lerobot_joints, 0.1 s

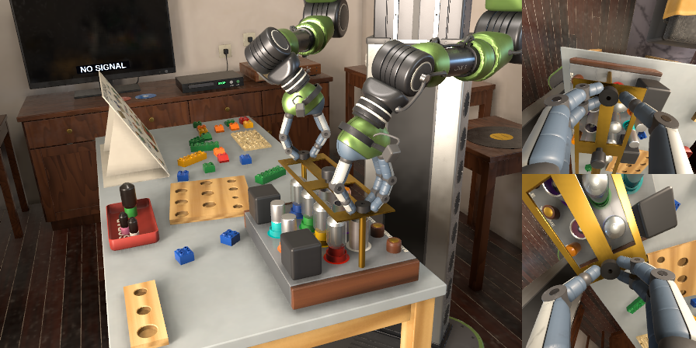R joints -4 -26 117 38 -106 72, 262 -145 180, 1 0 -100, 47 -89 0, 21, tips 0 -20 146, 12 19 147, -12 18 147. L joints -19 -6 101 15 -59 156, 458 67 179, -1 1 -100, 78 -63 -1, 23, tips 0 23 146, 12 -16 146, -12 -18 147. Torso joints 824. Base. Camera 1225 350 570, -78 -50 -38, -52 85 -6
{"right_j1.pos": -3.8, "right_j2.pos": -26.0, "right_j3.pos": 117.5, "right_j4.pos": 37.6, "right_j5.pos": -105.8, "right_j6.pos": 71.7, "right_grip.pos": 17, "right_thumb_x.pos": 0.0, "right_thumb_y.pos": -20.2, "right_thumb_z.pos": 145.7, "right_index_x.pos": 11.5, "right_index_y.pos": 19.0, "right_index_z.pos": 147.0, "right_middle_x.pos": -11.5, "right_middle_y.pos": 17.6, "right_middle_z.pos": 147.3, "left_j1.pos": -18.7, "left_j2.pos": -5.9, "left_j3.pos": 101.3, "left_j4.pos": 15.1, "left_j5.pos": -58.8, "left_j6.pos": 156.0, "left_grip.pos": 18, "left_thumb_x.pos": 0.0, "left_thumb_y.pos": 23.3, "left_thumb_z.pos": 145.7, "left_index_x.pos": 11.5, "left_index_y.pos": -16.2, "left_index_z.pos": 146.2, "left_middle_x.pos": -11.5, "left_middle_y.pos": -18.0, "left_middle_z.pos": 146.8, "t1.pos": 824.0, "forward.pos": 0.0, "left.pos": 0.0, "turn_left.pos": 0.0}

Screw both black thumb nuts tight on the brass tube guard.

{"right_j1.pos": -4.5, "right_j2.pos": -24.8, "right_j3.pos": 116.7, "right_j4.pos": 36.9, "right_j5.pos": -109.6, "right_j6.pos": 68.2, "right_grip.pos": 3, "right_thumb_x.pos": 0.0, "right_thumb_y.pos": -7.2, "right_thumb_z.pos": 140.7, "right_index_x.pos": 11.5, "right_index_y.pos": 8.0, "right_index_z.pos": 143.0, "right_middle_x.pos": -11.5, "right_middle_y.pos": 7.7, "right_middle_z.pos": 143.3, "left_j1.pos": -20.0, "left_j2.pos": -6.6, "left_j3.pos": 101.9, "left_j4.pos": 10.4, "left_j5.pos": -56.2, "left_j6.pos": 163.6, "left_grip.pos": 6, "left_thumb_x.pos": 0.0, "left_thumb_y.pos": 10.3, "left_thumb_z.pos": 141.7, "left_index_x.pos": 11.5, "left_index_y.pos": -9.2, "left_index_z.pos": 144.2, "left_middle_x.pos": -11.5, "left_middle_y.pos": -11.0, "left_middle_z.pos": 143.8, "t1.pos": 824.1, "forward.pos": 0.0, "left.pos": 0.1, "turn_left.pos": 0.0}
